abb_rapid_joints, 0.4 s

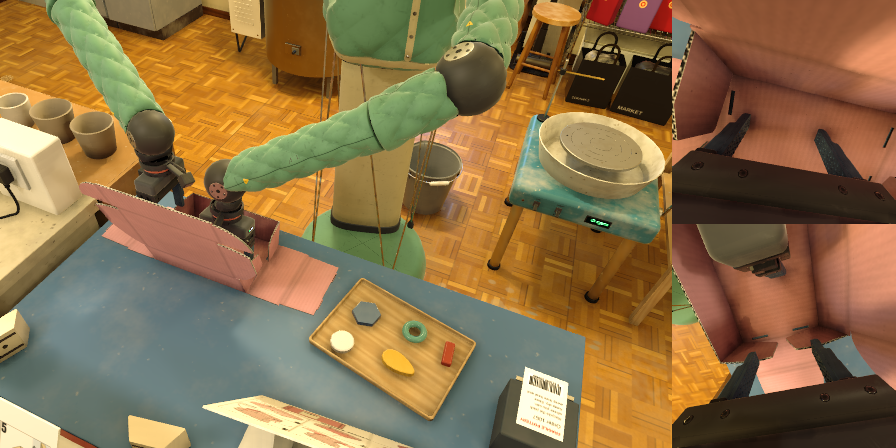R joints 79 74 -107 116 72 -66 -28, 601 -457 87, 4 -1 -100, 96 -26 4, 72. L joints 85 -9 -122 81 79 -57 82, 660 -313 16, 16 -4 -99, -26 -96 0, 90. Torso joints 796. Camera 1379 -34 888, -71 -4 -71, -11 99 5
T_ROB_R: MoveAbsJ [79.0,74.5,-106.6,116.4,72.2,-66.0,-28.4], vmax, fine, tool0;
T_ROB_R: g_MoveTo 72.3;
T_ROB_L: MoveAbsJ [85.3,-9.0,-121.6,81.1,78.8,-57.0,82.1], vmax, fine, tool0;
T_ROB_L: g_MoveTo 89.9;
Set_torso [796.4];

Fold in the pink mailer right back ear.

T_ROB_R: MoveAbsJ [77.9,74.0,-107.1,115.9,71.2,-64.8,-27.5], vmax, fine, tool0;
T_ROB_R: g_MoveTo 50.8;
T_ROB_L: MoveAbsJ [84.4,-9.4,-122.2,80.2,78.3,-56.5,82.0], vmax, fine, tool0;
T_ROB_L: g_MoveTo 90.0;
Set_torso [794.3];
